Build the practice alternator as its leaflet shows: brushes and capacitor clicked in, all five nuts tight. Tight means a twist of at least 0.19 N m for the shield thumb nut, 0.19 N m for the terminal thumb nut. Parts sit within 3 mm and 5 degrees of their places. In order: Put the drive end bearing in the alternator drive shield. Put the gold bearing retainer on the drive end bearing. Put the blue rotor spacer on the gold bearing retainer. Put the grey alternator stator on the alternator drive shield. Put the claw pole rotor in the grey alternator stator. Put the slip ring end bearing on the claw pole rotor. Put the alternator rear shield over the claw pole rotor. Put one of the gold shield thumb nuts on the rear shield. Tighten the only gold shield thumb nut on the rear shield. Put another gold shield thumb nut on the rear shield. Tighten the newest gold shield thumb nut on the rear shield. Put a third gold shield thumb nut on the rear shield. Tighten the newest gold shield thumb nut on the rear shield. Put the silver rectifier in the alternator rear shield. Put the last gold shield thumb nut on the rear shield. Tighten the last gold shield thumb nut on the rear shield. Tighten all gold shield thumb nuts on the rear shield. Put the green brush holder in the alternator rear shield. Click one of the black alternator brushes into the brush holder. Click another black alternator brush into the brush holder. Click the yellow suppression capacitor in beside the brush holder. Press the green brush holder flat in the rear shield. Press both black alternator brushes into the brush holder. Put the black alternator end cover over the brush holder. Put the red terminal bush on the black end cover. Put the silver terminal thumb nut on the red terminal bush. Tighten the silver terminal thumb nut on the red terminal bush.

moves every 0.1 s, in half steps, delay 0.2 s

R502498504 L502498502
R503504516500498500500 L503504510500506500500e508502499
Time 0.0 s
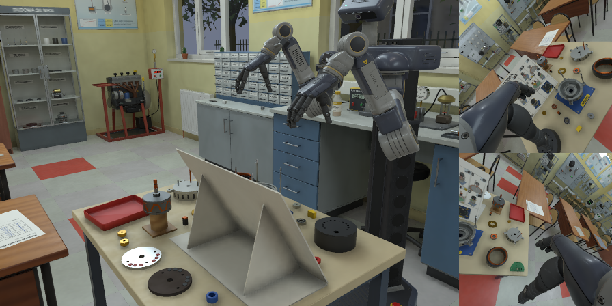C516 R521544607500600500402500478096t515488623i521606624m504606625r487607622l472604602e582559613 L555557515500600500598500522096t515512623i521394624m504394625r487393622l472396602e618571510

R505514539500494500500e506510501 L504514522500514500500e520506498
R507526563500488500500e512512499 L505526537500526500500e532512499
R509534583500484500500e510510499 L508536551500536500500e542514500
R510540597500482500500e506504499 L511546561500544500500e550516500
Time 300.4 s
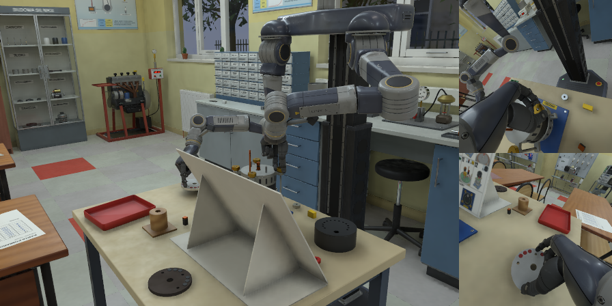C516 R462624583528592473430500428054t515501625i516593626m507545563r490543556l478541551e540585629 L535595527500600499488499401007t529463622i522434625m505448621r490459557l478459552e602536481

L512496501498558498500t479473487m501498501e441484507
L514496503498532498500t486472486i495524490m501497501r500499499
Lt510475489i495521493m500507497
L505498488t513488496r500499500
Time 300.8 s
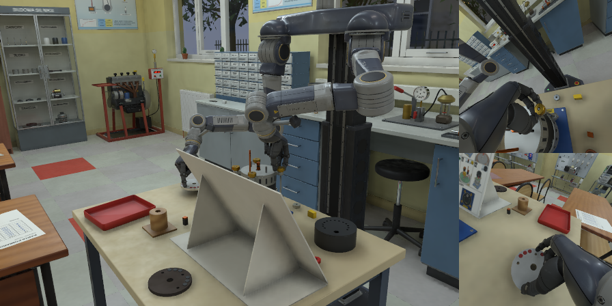C516 R462624584528592473430500428054t515501625i516593626m507545563r490543556l478541551e540585630 L535595529501600499447500415000t505449616i525440624m506444623r490458556l478458551e588533483

Lt512492498i498512496
L497502486498512500500t510494499i498511497m498514494
L499502486498538502500t510497500i498510497m498513495
L501504486498558502500t509500502i498509497m498512495e453484510
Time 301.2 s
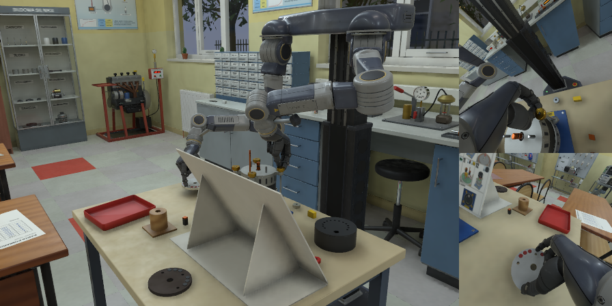C516 R462624584528592473430500428054t515501625i516593626m507545563r490543556l478541551e540585629 L536595530501600500443500418000t507446616i524443625m508441625r490457556l478458551e586532483

L501504484498566502500t509503503i498508497m498510496e445478513
L499504484496556500500t508506504i498507498m498508497
L499506484496530500500t508508504i499506498m498506497
L500506482t507509505i499506499m499505498
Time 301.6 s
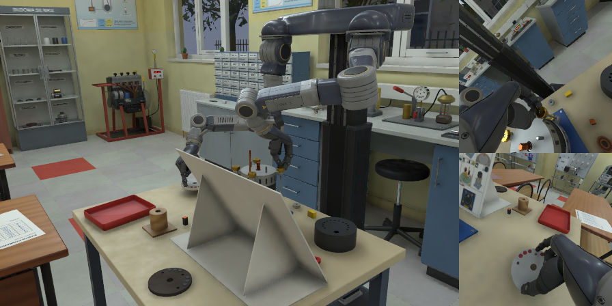C516 R462624584528592473430500428054t515501625i516593626m507545563r490543556l478541551e540585629 L536594530500600501415500447000t508448618i524440626m508442626r490457556l478458551e578530485

Lt507511505i500506499r500501501l501500501
Lt507511505i500505499m499504498r500501503l501501502
L502500498500500500500t508512505r500501504l501501503
Ll500501503
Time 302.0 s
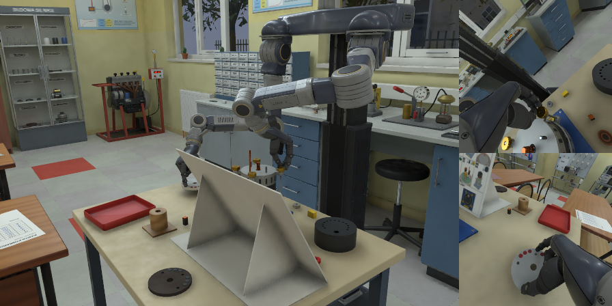C516 R462624584528592473430500428054t515501625i516593626m507545563r490543556l478541551e540585629 L536594530501600501411501454000t507449618i524439627m507442627r490458557l478458552e575529486

Lt507509504r500501502
Lr500501502
L502500500500500500500
hold
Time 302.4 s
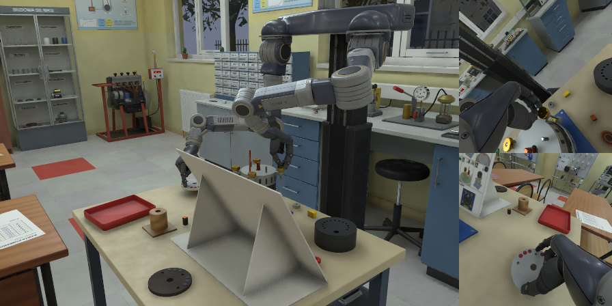C516 R462624583528592473430500428054t515501625i516593626m507545563r490543556l478541551e540585629 L536594531501600503411502455000t510452620i524442626m506442626r490459561l478460555e575529486

Ll501500501
Lm500503499
hold
L502500500500500500500
hold
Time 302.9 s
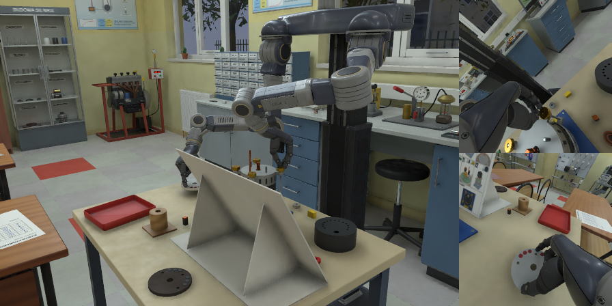C516 R462624583528592473430500428054t515501625i516593626m507545563r490543556l478541551e540585629 L537593532502600504411503455000t512454621i524444625m506444626r490459562l479460556e575530486

Lm500500499
hold
hold
L499504488494494501500t502506502i500499500m500499500
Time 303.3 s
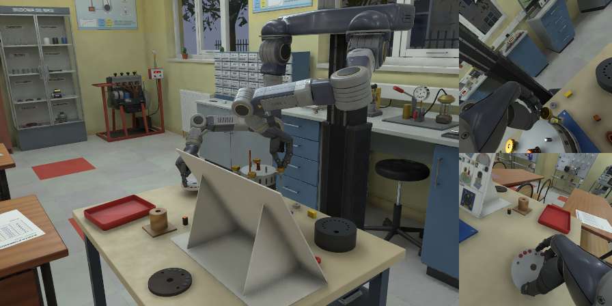C516 R462624583528592473430500428054t515501625i516593626m507545563r490543556l478541551e540585629 L537593532502600505410504456000t514456622i524444625m506444625r490459562l479460556e575530486

L496510474488490505500t501512502i500493500m500493500r500500502l500500502
L497512470486488505500t502520503i500488500m500488500r500501503l500501503
L498510474490488503500t504524504i501489500m500489500r500501503
L498508480494490501500t505529506i500492500r500500502
L496508480496490502500t507532507l500500501
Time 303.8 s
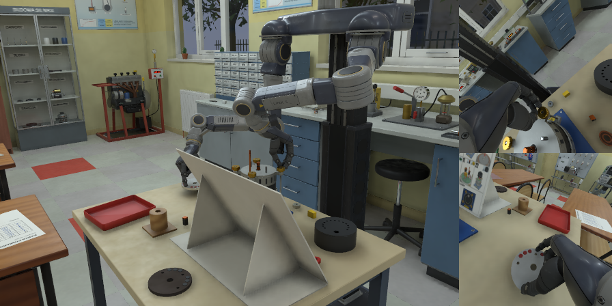C516 R462624584528592473430500428054t515501625i516593626m507545563r490543556l478541551e540585629 L536594531500600500412500452000t509452618i524438625m506437625r490460564l479460558e576529486

L496510480496468502500t508535507r500500501
L503508492500436502500t508515502e554514485
L506500501500416504500t502497500e576516481
L508498503500410502500t500491500
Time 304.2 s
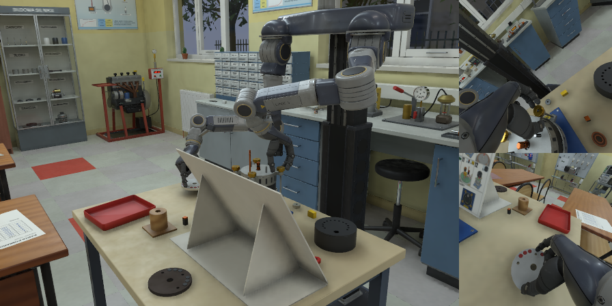C516 R462624583528592473430500428054t515501625i516593626m507545563r490543556l478541551e540585629 L535595528500600498419499441037t514483625i524430625m506430625r490460566l479461559e579530485

L504496504500410502500t498491499e587524492
L502498502500412502500
L502500500502412502500e592518502
L502500500502412504500
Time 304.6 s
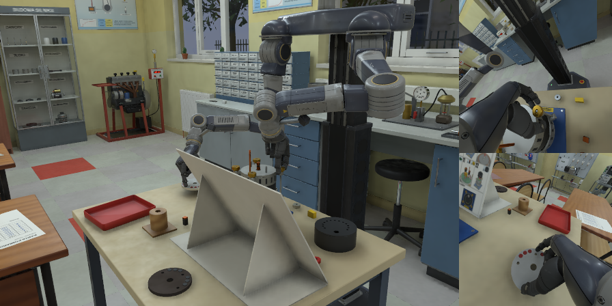C516 R463624583528592473430500428054t515501625i516593626m507545563r490543556l478541551e540585629 L536595528499600497471497404034t516479625i524430625m506430625r490460566l479461559e596535481

L498500500500410504500e589512514
L498502500500410502500
L502500500500412502500
L502500502500412502500t500501500m500499501
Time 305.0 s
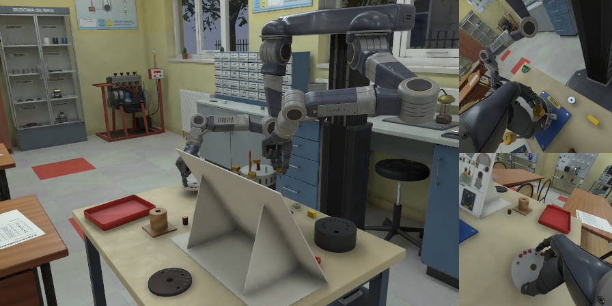C516 R463624583528592473430500428054t515501625i516593626m507545563r490543556l478541551e540585629 L536595528499600498537498407031t515477624i524430625m506431625r490460566l479461559e616538483

L502500502500436502500t500493501i500508501m500508501
Lt500490501i500510501m500511501e514502505
L500502500500500500500t500489500i500511500m500511500
L500502500500508500500t500500499i500505499
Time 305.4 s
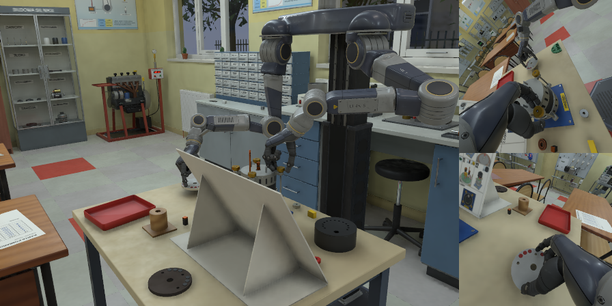C516 R463624583528592473430500428054t515501625i516593626m507545563r490543556l478541551e540585629 L536595528499600498583499444029t515476624i524432625m506432626r490460566l479461559e630541488

L502502500500508500500t501485495i498508497m500505497r500500499l500500499
L504502500500508498500t502471489i497513495m499510494r500500497l500500497
L504500500498524498500t504464484i497517493m499513492l501500497
L502500502498546498500t503473490i498515494m499509495r500500497
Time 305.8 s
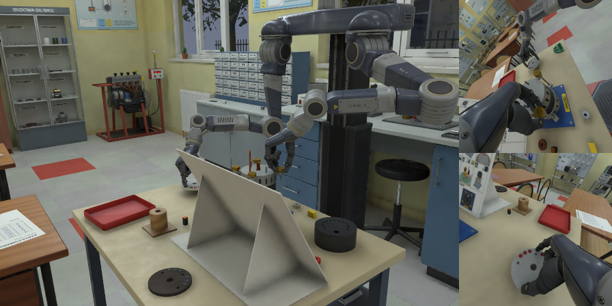C516 R462624583528592473430500428054t515501625i516593626m507545563r490543556l478541551e540585629 L536595528499600498582500442016t515471624i524439626m506441625r490460565l478461559e629540487

L502500502500562498500i497517494m500510495r500500497l501499498
L502500502500566498500t501471488i496519493m500511495r500500497l500500498
L502498502498566500500t499471488r500500497l500500498
L504498504498568500500t497469486i496521492m500511495r500500497l500500498e435490486
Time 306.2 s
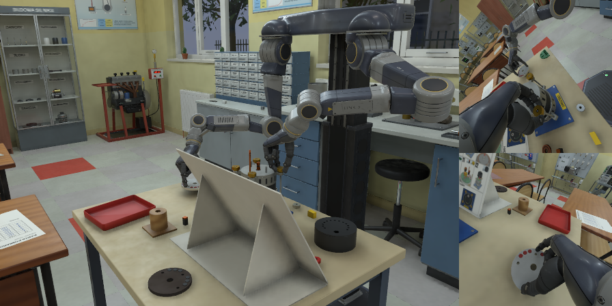C516 R462624583528592473430500428054t515501625i516593626m507545563r490543556l478541551e540585629 L536595527499600498556499417013t519468624i525437626m505442624r490460561l479460555e620538484

L506498505500568498500t494469486i496522491l500499498
L506498505500568498500t491470486m500507496r500499498l500499498
L508498503498568498500t488472487m500504497l500499498e426484494
L508498503498568498500t485474488i495521492m500501499e426480496
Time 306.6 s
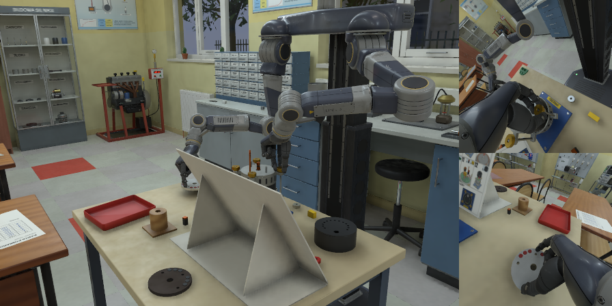C516 R462624583528592473430500428054t515501625i516593626m507545563r490543556l478541551e540585629 L535595527499600498517498401010t526466623i525437626m505446623r490460559l479460553e610537482

L508498503498568498500t482476489i496521492m501499500r499499499l500499499e426482502
L508496503498568498500t479479491i495524491e429482506
L512496503498552498500t482479490i495524491m501497501r499499499e447486505
L514496501498526498500t493480492m501496502r500498499
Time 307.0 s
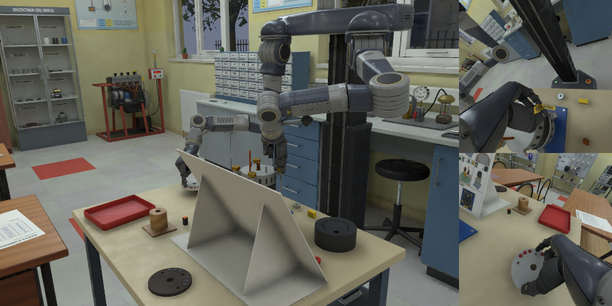C516 R462624583528592473430500428054t515501625i516593626m507545563r490543556l478541551e540585630 L534595527499600498468498405007t526464622i525434627m505450622r490459557l478459551e595533481

Lt511483494i496519494m500505498
Lt513490498
L502500496500500500500t511495500
Lt511494499i498514495m499510495
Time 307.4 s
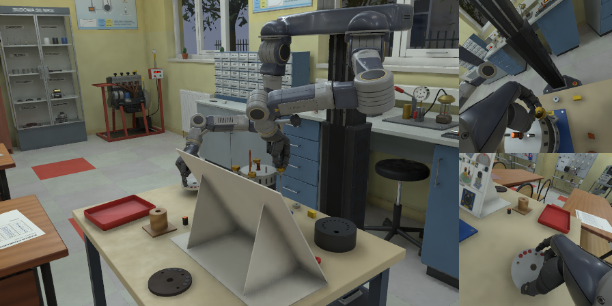C516 R462624584528592473430500428054t515501625i516593626m507545563r490543556l478541551e540585630 L536595529500600499447499415000t506450617i523442625m506445624r490457556l478458551e588532482

L503502494t510493498
L503502492t510493498m499512494
Li497514495
L501502488t509496499i498512495m500511494
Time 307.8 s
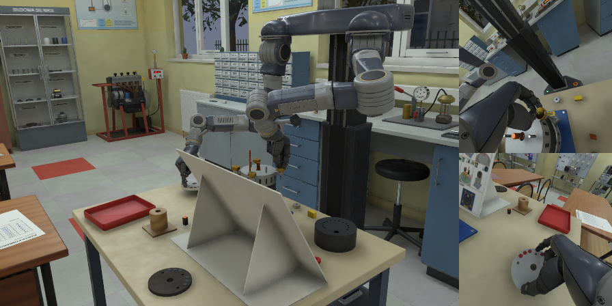C516 R462624583528592473430500428054t515501625i516593626m507545563r490543556l478541551e540585629 L536595530500600500446500416000t507450618i524443625m506444625r490457556l478458551e588532482

L499502484t507508503i499501498m500501497r500500503l501501503
L500502482t506523506i501488501m500489500r500504505l501503505
L502502482t506531507i501488500m500485500r500503508l501502507
L502502482496496500500t507536508i500486500m500488501r500501506
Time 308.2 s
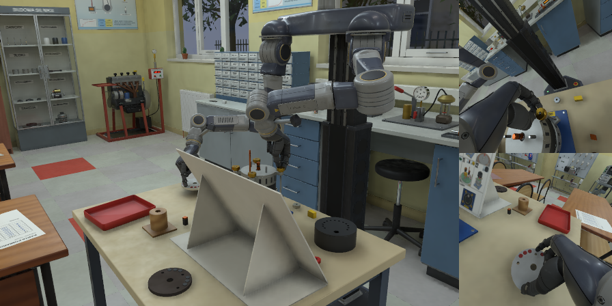C516 R462624584528592473430500428054t515501625i516593626m507545563r490543556l478541551e540585629 L536595530500600500446500416000t508448617i524443625m507442626r490457557l478458552e588532482

Lt508535506i499493499l500500503
Lt512529504i499497500r500500502l500500502
L504500498t504504501m499500499
L504494504t500493500r500500501
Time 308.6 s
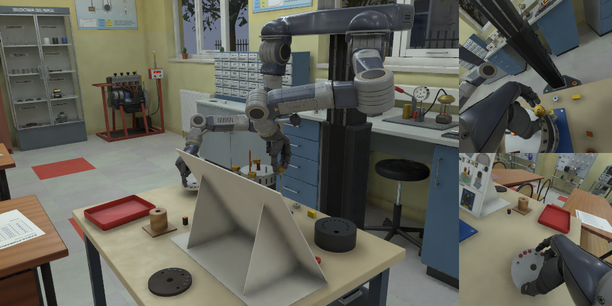C516 R462624583528592473430500428054t515501625i516593626m507545563r490543556l478541551e540585629 L535595528500600499447499415037t513480624i524428625m507428626r490460565l479461559e588532482

L502488504t497490500
L502476502t498494500
L502468502t499497500
L500464502500496502500e501478494
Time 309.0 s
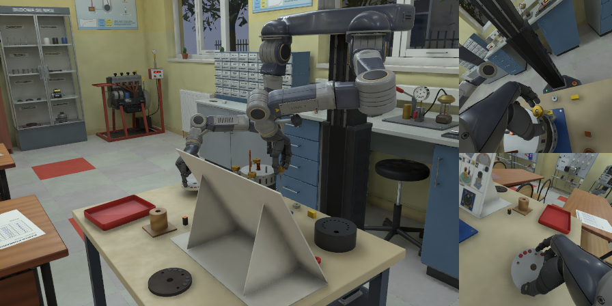C516 R462624583528592473430500428054t515501625i516593626m507545563r490543556l478541551e540585629 L536594527500600499447499415039t516482624i523428625m506428625r490460566l479461560e589532482

L497464506500492502500
L493474515500478500500t500495499i500503499m500502499r500500499l500500499
L486488525500464500500t500498500i500501500m500501500r499500500l500501500
L479496532502450500500t500496500i500502500m500502500r500500499l500500499
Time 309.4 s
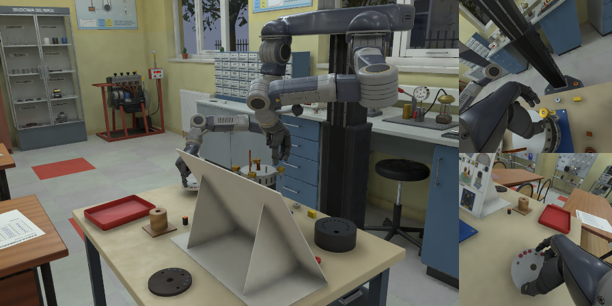C516 R462624583528592473430500428054t515501625i516593626m507545563r490543556l478541551e540585629 L535586528499600499451498413036t515479624i523428625m506428625r490460566l479461560e590528481

L477498538502440500500t501492499i500504500m500504500r500500497l500500498e520512500
L474500540500436502500t500501500i500499500m501500500r500500501l501500500e524508498
L474500540500436502500i500498500l500500501e520508500
L474500542502434502500r500500502e520508500
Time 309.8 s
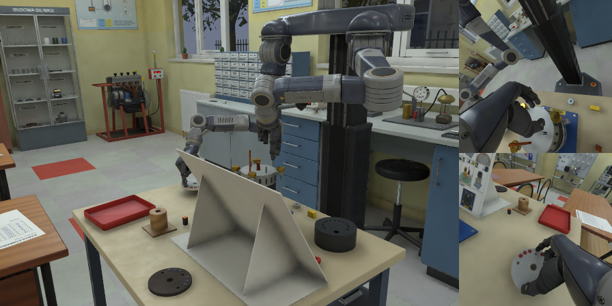C516 R462624583528592473430500428054t515501625i516593626m507545563r490543556l478541551e540585629 L531585534500600499483499401028t515474624i523431625m506431625r490460564l478461559e593530481

L472500542502434502500e514502499
L474500540500436502500
L475500538500440502500
L479504532500450502500
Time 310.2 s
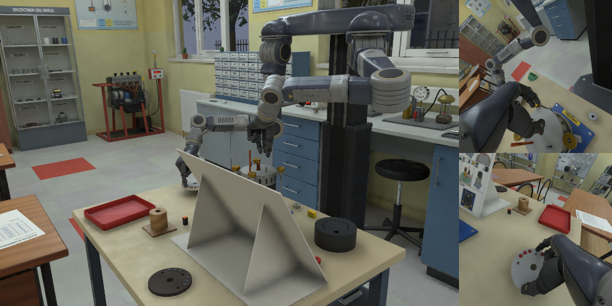C516 R462624583528592473430500428054t515501625i516593626m507545563r490543556l478541551e540585629 L525585543500600499532499405032t515477624i523429625m507429625r490460566l478461560e597531480

L486508527502462500500
L492520517502476500500e492508503
L497528508500488502500e496510504
L502520502
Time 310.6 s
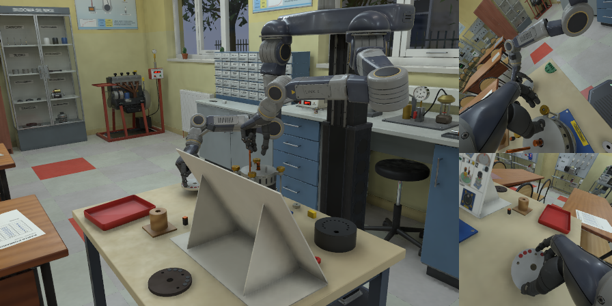C516 R462624583528592473430500428054t515501625i516593626m507545563r490543556l478541551e540585629 L519587550500600500566500425033t515477624i523429625m507429625r490460566l478461560e595531481

hold
hold
hold
hold
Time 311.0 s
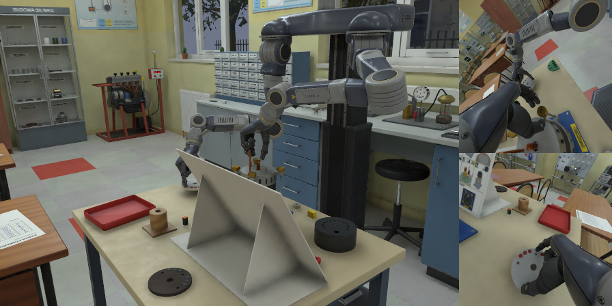C516 R462624583528592473430500428054t515501625i516593626m507545563r490543556l478541551e540585629 L519591551500600500568500427033t515477624i523429625m507429625r490460566l478461560e595532481

hold
hold
L502498502
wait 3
L499508508
L499518512500500498500
L501522508
L502518502t500496500i500503500m500504500
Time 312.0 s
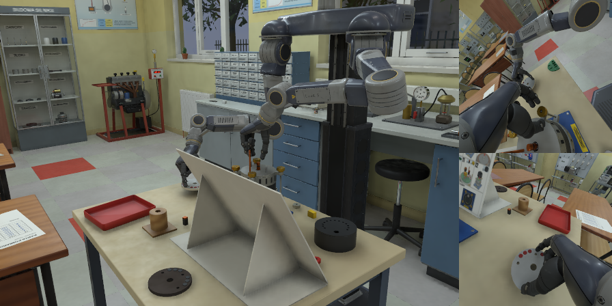C516 R462624583528592473430500428054t515501625i516593626m507545563r490543556l478541551e540585629 L519591551500600499568500427033t515477624i523429625m507429625r490460566l478461560e594532481

L502510502500502500500t500488500i500511500m500511500
L502502502500506500500i500511500m500511500
L502500502500508502500t500494500i500506500m499504500
L500500502500506502500t501492497i499500499m499501498r500500499l501500499
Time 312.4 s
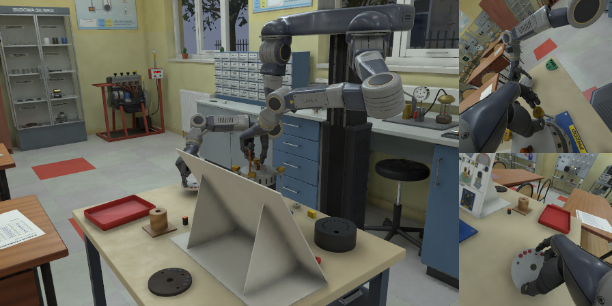C516 R462624583528592473430500428054t515501625i516593626m507545563r490543556l478541551e540585629 L519595552501600500567499426021t515472625i524436625m507436625r490460566l478461560e593534482

L500500502500506500500t502478491i499505497m499507495r500500497l501500497
L500500502500512500500t504467484i498512494m499513492
L500498502502532500500t503468486i498513495m499513494r500500497l501500497
L500496504502552500500t502468486i498515495m500515494r500500497l501499497
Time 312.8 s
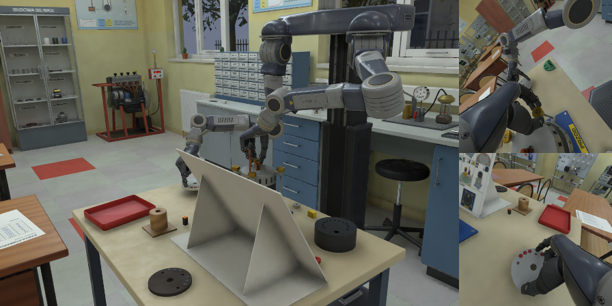C516 R462624583528592473430500428054t515501625i516593626m507545563r490543556l478541551e540585629 L519595552501600499563499422016t516469624i523438624m506438624r490460564l479461558e593534482

L498496504500562500500t500469486i498516494
L499496506500566500500t498469486i498517494r500500497l500500498e451502514
L501498506500566500500t495468486l500500498
L504498504500566500500m499512495r500499497l500500498
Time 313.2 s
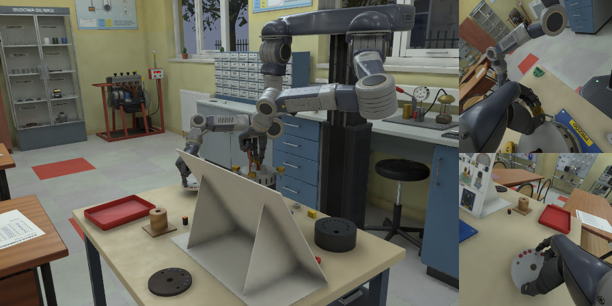C516 R462624583528592473430500428054t515501625i516593626m507545563r490543556l478541551e540585629 L519595552501600500530499405014t522468624i523437625m506440624r490460561l479460554e585535484

L504498504502566500500t490468485m499510495l500499498e442494521
L502496502502562500500
L500496502500540500500t486471486i498514494m501511494r500499499l500499499
Lt484473487m501512494l500499499
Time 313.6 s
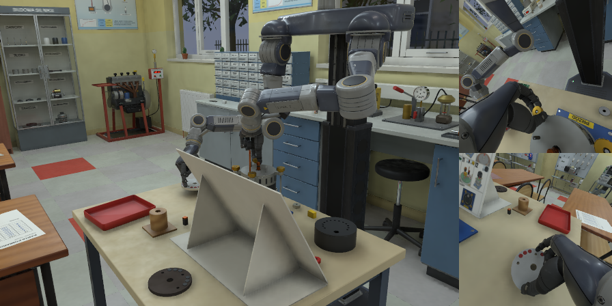C516 R462624583528592473430500428054t515501625i516593626m507545563r490543556l478541551e540585629 L519595552500600500482500402009t527464623i523440624m505441624r490459558l479460552e574534488

hold
Lt482472486r499499499
Lt489478491i498510497m500509496
Lt494493498i499503499m500503499r500499500
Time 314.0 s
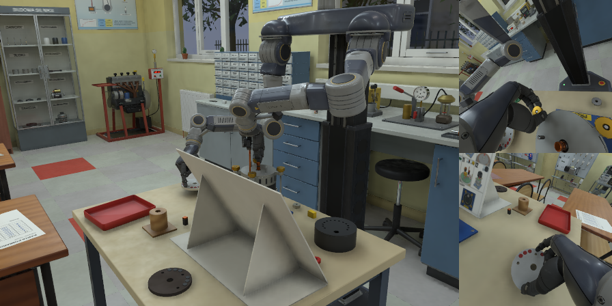C516 R462624583528592473430500428054t515501625i516593626m507545563r490543556l478541551e540585629 L519595552501600500471500404009t527464623i524440624m505441624r490459557l478459551e572534489

Lt500501500i500499500m500499500r501501501
L502498504t500502500i500498500m501498500
Lt499503500i500497500m500496500
Lt498503500i500496500m500496500
Lt492510501i500493501m500491501r500501502l500502504
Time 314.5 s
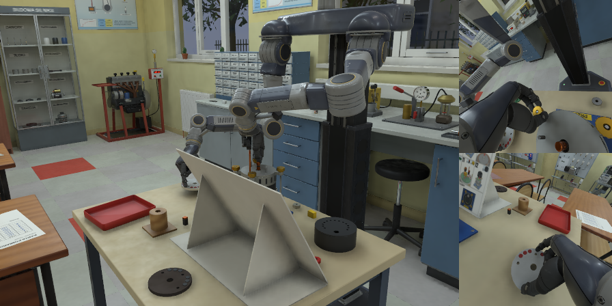C516 R462624583528592473430500428054t515501625i516593626m507545563r490543556l478541551e540585629 L519595552501600500471500404013t528467623i524438625m505439624r491459557l478458551e572534489

Lt490511501m501493501r499499504l500501503
Lt488510501m501495501r499500505l500500504
Lt492504500i500498500l501501504
Lt495500500m501499500l501501504
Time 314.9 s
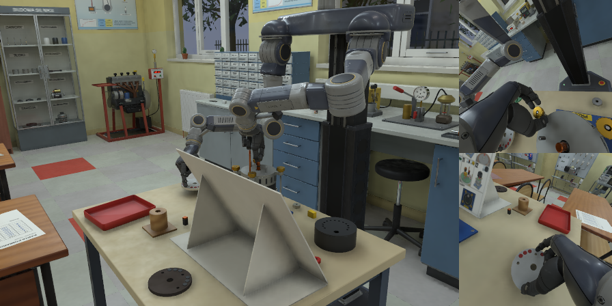C516 R462624583528592473430500428054t515501625i516593626m507545563r490543556l478541551e540585629 L519595552500600500471500404032t520477624i524431625m505430625r490459560l478460554e572534489

Lt497499500r500500502l501501503
Lt498499500r500500502l500500502
Lt499498500r500500502
Lr500500502l500500501
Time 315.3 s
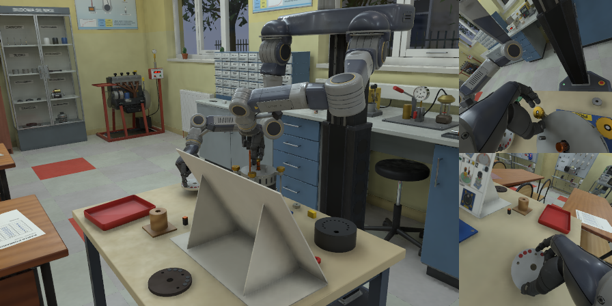C516 R462624583528592473430500428054t515501625i516593626m507545563r490543556l478541551e540585629 L519595552501600500471500404035t513479624i524429625m506429625r490459565l479461559e572534489

L502498500
L502494500
L502488500500500502500t501499500
L502478502
L502468502t502500500
L504454500t501500500e497476494
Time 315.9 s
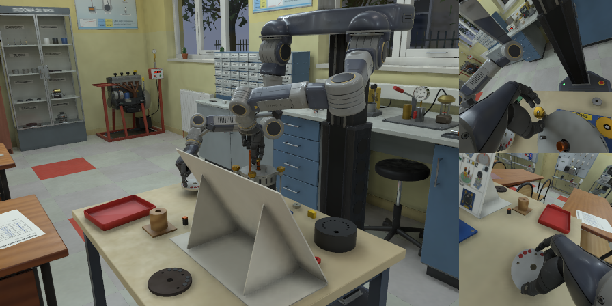C516 R462624583528592473430500428054t515501625i516593626m507545563r490543556l478541551e540585629 L519593552500600500471500404033t514477624i524429625m506429625r490459566l479461560e572533489

L500440498500496500500e501470490
L495432494500486500500e505466488
L489432487500472500500e518468483
L480452478500452500500e532478481
